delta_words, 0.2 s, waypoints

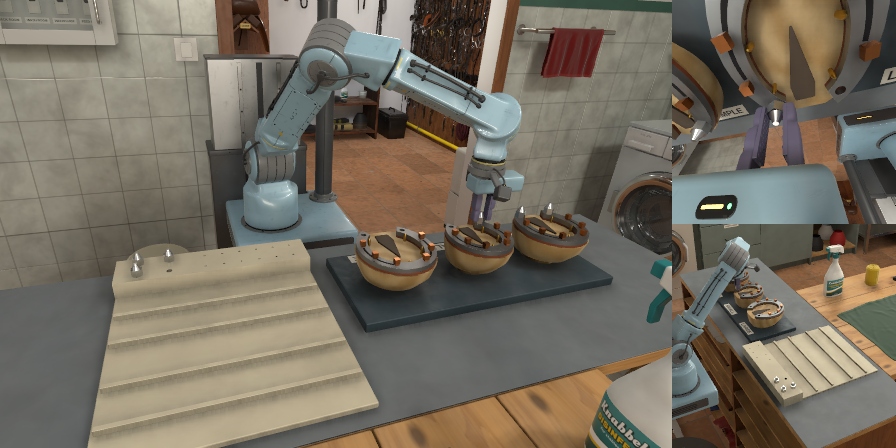R 302 367 821, 0 100 1, -97 1 -25, 17. Base. Camera 486, 1 44 90, 100 -3 0

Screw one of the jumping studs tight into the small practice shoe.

R down 6 away 4 cw 26 close 17 B500500500
